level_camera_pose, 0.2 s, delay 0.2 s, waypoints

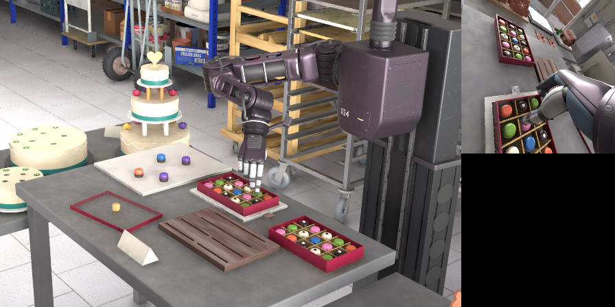R 86 755 1707, 0 100 0, -10 0 -99, 54, tips 13 4 106, 16 77 107, 4 63 102, -8 34 55, -18 33 50. Base. Camera 828, 1 37 93, 100 -3 0
R522689677500600500490500401054t500500500i500500500m500500500r500500500l500500500 B500500500

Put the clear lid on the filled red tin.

R522689677501600500490500401080t500486497i504512497m501526502l500500499
